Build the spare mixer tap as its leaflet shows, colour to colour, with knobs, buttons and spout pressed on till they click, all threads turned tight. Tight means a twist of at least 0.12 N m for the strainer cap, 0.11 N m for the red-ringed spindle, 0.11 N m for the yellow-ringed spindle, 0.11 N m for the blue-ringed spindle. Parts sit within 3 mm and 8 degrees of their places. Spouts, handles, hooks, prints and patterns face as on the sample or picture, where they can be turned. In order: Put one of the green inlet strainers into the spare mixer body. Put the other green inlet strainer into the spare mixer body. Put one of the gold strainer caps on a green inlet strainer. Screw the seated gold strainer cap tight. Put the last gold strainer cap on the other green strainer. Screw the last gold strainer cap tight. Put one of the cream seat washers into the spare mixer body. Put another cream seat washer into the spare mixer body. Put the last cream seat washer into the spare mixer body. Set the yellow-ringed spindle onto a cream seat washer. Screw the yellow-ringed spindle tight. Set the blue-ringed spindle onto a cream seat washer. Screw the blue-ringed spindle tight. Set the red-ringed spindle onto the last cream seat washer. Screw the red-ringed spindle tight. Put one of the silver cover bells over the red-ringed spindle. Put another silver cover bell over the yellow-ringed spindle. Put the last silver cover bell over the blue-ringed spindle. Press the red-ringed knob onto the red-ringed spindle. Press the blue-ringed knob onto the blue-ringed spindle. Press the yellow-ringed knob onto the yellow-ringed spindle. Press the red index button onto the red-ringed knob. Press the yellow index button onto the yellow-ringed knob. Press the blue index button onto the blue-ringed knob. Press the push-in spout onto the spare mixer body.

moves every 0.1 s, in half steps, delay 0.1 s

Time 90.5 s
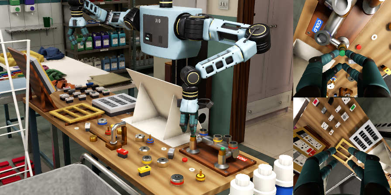C517 R409578748500600500599500484027t519478631i519522631m481522631r481478631e445555808 L540641595500600500467500406010t519513630i519487631m481494628r481506628e607554614

L502510500
L502506500
hold
Lt500491497i500517492
hold
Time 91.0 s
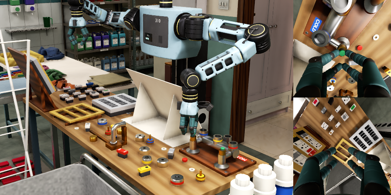C517 R409578748501600500599499484027t519478631i519522631m481522631r481478631e445555808 L540643595500600500467500406010t519513630i519487631m481494628r481506628e606553612

hold
Lt500495498i500508497m500504498r500496498
Lt500499500i500499500m500499500r500499500
Lt500502500i500497500m500498500r500502500
Lt500504500i500496500m500496500r500504500
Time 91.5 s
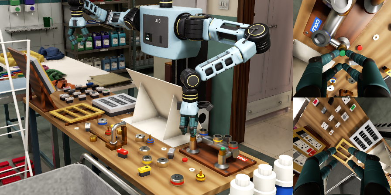C517 R409578748501600500599499484027t519478631i519522631m481522631r481478631e445555808 L540643595500600500467500406011t519514631i519487631m481494628r481506628e606553612

Lt500505500i500496500m500496500r500505500
Lm500495500r500506500
Lm500493501r500507501
Lm500493502r500507502
L500494502i500499500m500494502r500506502
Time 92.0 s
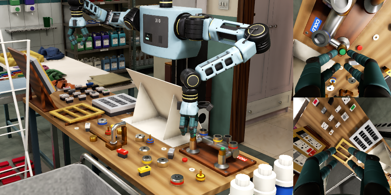C517 R409578748501600500599499484027t519478631i519522631m481522631r481478631e445555808 L540643595500600500467500406021t519519631i519482631m481488629r481513629e606553612

L500486502m500495502
L502478502r500503501
L502470500
L502468502
L500470502
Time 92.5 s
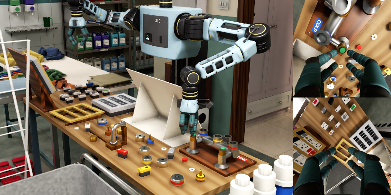C517 R409578748501600500599499484027t519478631i519522631m481522631r481478631e445555808 L541640595500600500467500406022t519519631i519481631m481481631r481519631e607553614

L502478502
hold
hold
hold
hold
L499494490500498500500t500505500i500495500m500495500r500505500
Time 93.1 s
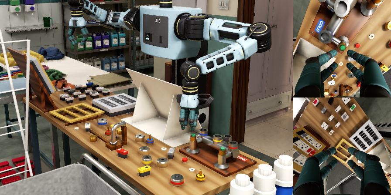C517 R409578748501600500599499484027t519478631i519522631m481522631r481478631e445555808 L540636595500600500467500406022t519519631i519481631m481481631r481519631e609553615

L493490479500496500500
L479482464498494500500
L463478460498490500500
L441472461498488500500
L422470472500486500500
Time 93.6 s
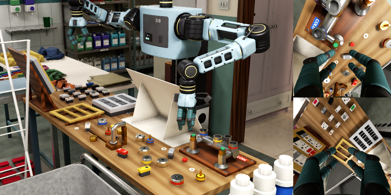C517 R410578748500600500599500484027t519478631i519522631m481522631r481478631e445555808 L536633589500600500471500404032t519524631i519476631m481476631r481524631e606553612

L404472494500486500500
L396478522500484500500
L398484550500484502500
L402490569500484502500
L412494586500484502500
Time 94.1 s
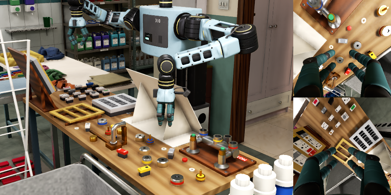C517 R409578748500600500599500484027t519478631i519522631m481522631r481478631e445555808 L517628590501600500481500402032t519524631i519476631m481476631r481524631e590551598

L418498599500484502500
L423502605500484502500e394490461
L423502607500484502500
L423502607500484502500
L423504607502484502500
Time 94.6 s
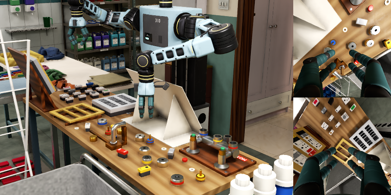C517 R409578748500600500599500484027t519478631i519522631m481522631r481478631e445555808 L497628612500600499494499400032t519524631i519476631m481476631r481524631e568549589

L425506607502484502500
L427510602502484502500e366504509
L432524596500484500500
L437540587500484500500
L443564574502484502500
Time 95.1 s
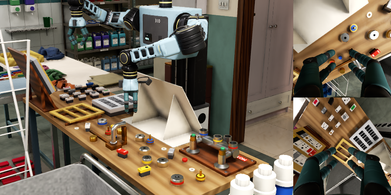C517 R409578748500600500599500484027t519478631i519522631m481522631r481478631e445555808 L482630632500600499505499400032t519524631i519476631m481476631r481524631e539550588

L450580563502484502500
L460588548502486502500
L469582538500488502500
L479564525501492504500
L486546516501494504500
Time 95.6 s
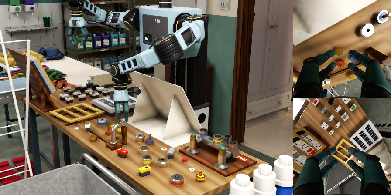C517 R409578748501600500599499484027t519478631i519522631m481522631r481478631e445555808 L470647646501600500517500401032t519524631i519476631m481476631r481524631e521561596

L493524507
L498512502
hold
hold
hold
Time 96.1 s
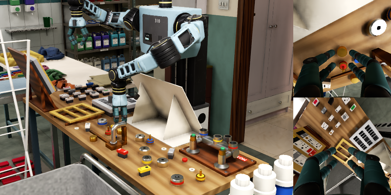C517 R409578748501600500599499484027t519478631i519522631m481522631r481478631e445555808 L468652648500600500519500402032t519524631i519476631m481476631r481524631e518565599

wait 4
L504498498
hold
hold
hold
L504512499
L504526499
L506542501
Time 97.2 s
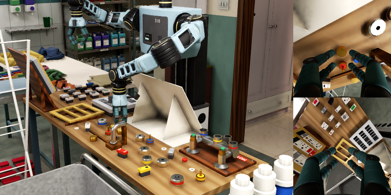C517 R409578748501600500599499484027t519478631i519522631m481522631r481478631e445555808 L469652648500600500519500402032t519524631i519476631m481476631r481524631e518565598

L506548501e490520513
L504542501500500500500
L502530500
L502516500
hold
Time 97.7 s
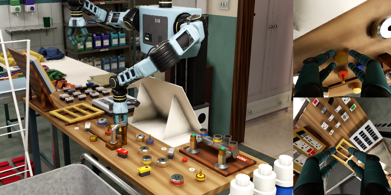C517 R409578748501600500599499484027t519478631i519522631m481522631r481478631e445555808 L469661648500600500519500402032t519524631i519476631m481476631r481524631e517569601

hold
Lt500494500i500506500m500506500r500495500
Lt500488500i500512500m500512500r500489500
Lt500491500i500509500m500509500r500491500
Lt500496499i500507498m500507498r500493498
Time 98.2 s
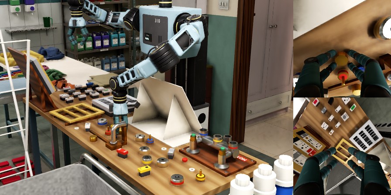C517 R409578748501600500599499484027t519478631i519522631m481522631r481478631e445555808 L469662648500600500519500402027t519522631i519478631m481478631r481522631e517569601

Lt500492496i500515494m500515494r500485494
Lt500486494i500521490m500522490r500479491
Li500520491r500480491
L504496499i500517492
L502492500i500517492m500519491
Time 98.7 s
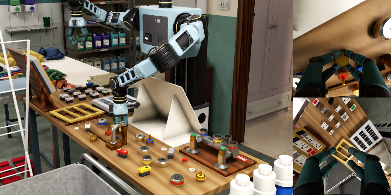C517 R409578748501600500599499484027t519478631i519522631m481522631r481478631e445555808 L469662648500600500519500402006t519512629i519489629m481488630r481512629e517569601

L502482500
L502470500
L504458499
L504450499
L504454499
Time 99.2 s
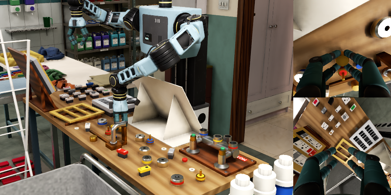C517 R409578748501600500599499484027t519478631i519522631m481522631r481478631e445555808 L469657648500600500519500402005t519511629i519489629m481489630r481512629e517567600

L502462500
L502478500
hold
hold
hold
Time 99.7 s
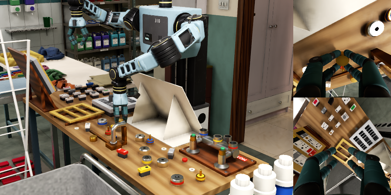C517 R409578748501600500599499484027t519478631i519522631m481522631r481478631e445555808 L469651648500600500519500402005t519511629i519489629m481489630r481512629e518564598

L507490493500496500500
L513476488500490500500
L523456477500480500500
L534438467500470500500
L546426450500462500500e566458463
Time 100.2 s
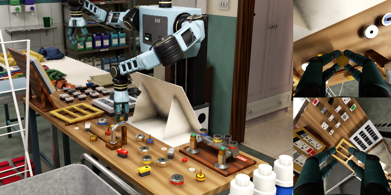C517 R409578748501600500599499484027t519478631i519522631m481522631r481478631e445555808 L470647646500600500524500403005t519511629i519489629m481489630r481512629e521562596

L556422438500456500500e584452461
L565430423500452498500
L572442414500448498500
L576458403500448498500
L582468399500448500500
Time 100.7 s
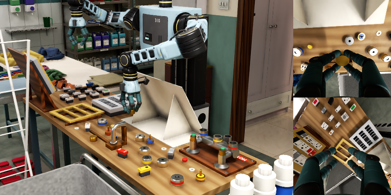C517 R409578748501600500599499484027t519478631i519522631m481522631r481478631e445555808 L483631631500600500557500418005t519511629i519490629m481489630r481512629e540553588

L583474394500448498500
L585476392500448498500
L583476392500448498500
L583476392498448498500
L585480396498450498500
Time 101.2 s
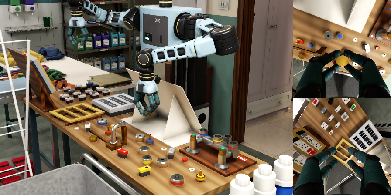C517 R409578748501600500599499484027t519478631i519522631m481522631r481478631e445555808 L501625608500600501584501445005t519511629i519490629m481489630r481512629e570551589

L590486402498450498500
L597494409500450498500
L604504416500448498500e588506559
L611512425498448500500e583510562
L616520432498448500500e577508565
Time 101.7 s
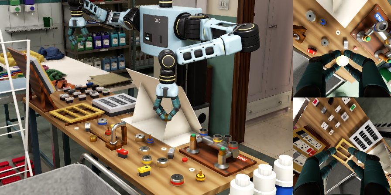C517 R409578748501600500599499484027t519478631i519522631m481522631r481478631e445555808 L521623588500600501598500480005t519511629i519490629m481489630r481512629e592550599

L619524436498448498500e567508564
L619524436500448498500
L619524438500450498500
L617526438500450498500
L615526441498452498500
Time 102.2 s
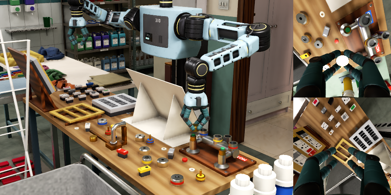C517 R409578748501600500599499484027t519478631i519522631m481522631r481478631e445555808 L543628575500600501599500515005t519511629i519490629m481489630r481512629e606552613

L608528444498454498500e520506530
L591528454498462500500
L570530465498470500500
L544526478498480498500
L525520489
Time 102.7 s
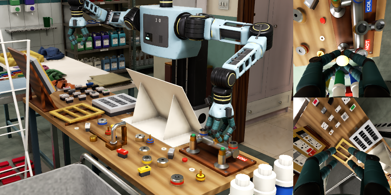C517 R410578748500600500599500484027t519478631i519522631m481522631r481478631e445555808 L565634564499600500589501545005t519511629i519490629m481489630r481512629e611553619

L509510495500496498500
hold
hold
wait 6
L499500504
hold
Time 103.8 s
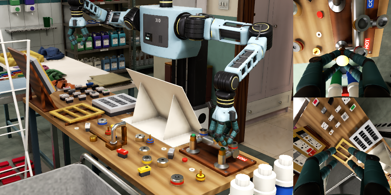C517 R410578748500600500599500484027t519478631i519522631m481522631r481478631e445555808 L568637562500600500587500549005t519511629i519490629m481489630r481512629e610553618

hold
L500498502
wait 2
L502502502
L502506502
L500512500
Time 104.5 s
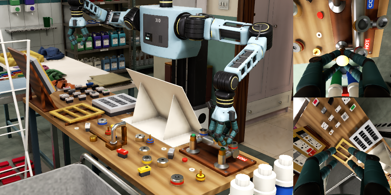C517 R410578748500600500599500484027t519478631i519522631m481522631r481478631e445555808 L567637562500600500587500549005t519511629i519490629m481489630r481512629e610553618

L500518500
L500522500
L500522502
L500516502
L500510502
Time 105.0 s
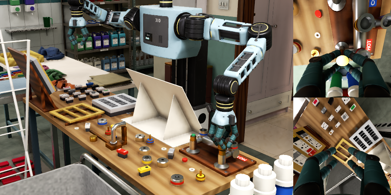C517 R410578748500600500599500484027t519478631i519522631m481522631r481478631e445555808 L567641562501600500587499549005t519511629i519490629m481489630r481512629e609553616

hold
hold
hold
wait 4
L502500502500548500500t499492497i500515493m500517492e502504504
L502500502500598500500t499493497i500514493m500516492r500484493
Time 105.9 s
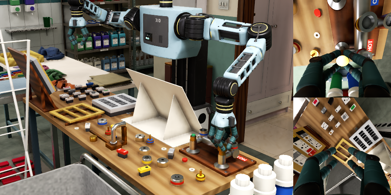C517 R410578748500600500599500484027t519478631i519522631m481522631r481478631e445555808 L567642562501600500587500549003t520510629i519490629m481489630r481512629e609553616

L502500502500636500500m500515493
L502500502500646500500i500513494r500485494e498496496
L502500502500648500500t499494497
L502500500500648500500e500498500
L502500500500648500500m500514493
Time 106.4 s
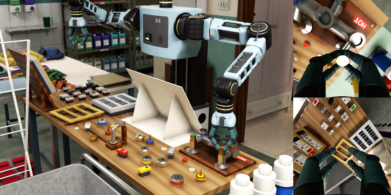C517 R409578748501600500599499484027t519478631i519522631m481522631r481478631e445555808 L567642562500600499589500454004t520510629i519490629m481489630r481513630e609552616

L500500500500648500500i500512494e498498496
L500502500500648500500r500485494
L500502500500648498500e498502498
L500500500500648498500
L500500500500648498500
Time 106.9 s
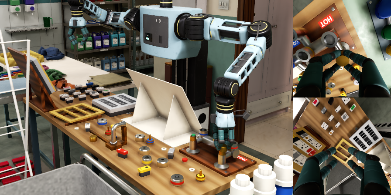C517 R410578748500600500599500484027t519478631i519522631m481522631r481478631e445555807 L568643562500600500499500400004t520510629i519490629m481489630r481512630e609551615

L500500500500650500500e498498496
L500500500500650500500
L498500500500648500500e498504498
L498500500500648500500
L498500500500648500500
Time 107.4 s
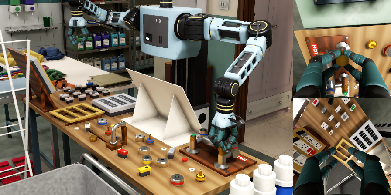C517 R410578748500600500599500484027t519478631i519522631m481522631r481478631e445555807 L568643562500600500410500457004t520510629i519490629m481489630r481512630e608551615

L498500500500648500500e498496496
L498500502500648500500
L498500502498648500500e500502502
L498500502498648500500
L498500502500648500500e500498500
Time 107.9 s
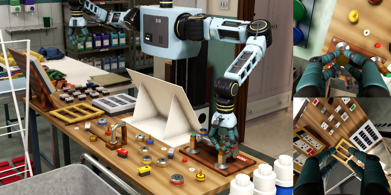C517 R410578748500600500599500484027t519478631i519522631m481522631r481478631e445555807 L568643562500600500415500552004t520510629i519489629m481488630r481512630e608550614

L498500502500648500500
L498500502500648500500e498504500
L500500502500648500500
L500500502500640500500t499494498i500512495m500514494r500487494
L500500502500600500500t499499499i500506497m500508496r500492496
